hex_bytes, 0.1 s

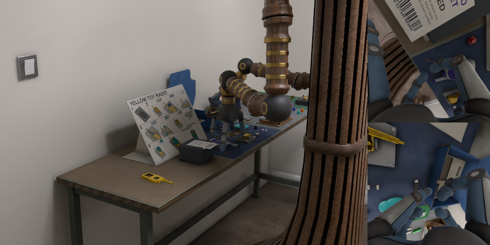R 181 692 2511, -44 89 12, -37 -30 88, 15, tips 0 0 179, 35 0 132, 0 34 132, -34 0 132. L 191 719 2130, 0 100 0, -97 0 23, 15, tips 0 17 163, 145 0 159, 0 -17 163, -146 0 158. Base. Camera 783, 0 28 96, 100 1 0

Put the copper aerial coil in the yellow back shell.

7BF80372A800800800ECB800800800800800800800800800800800800800800800800800800EC3800800800800800800800800800800800800800800800
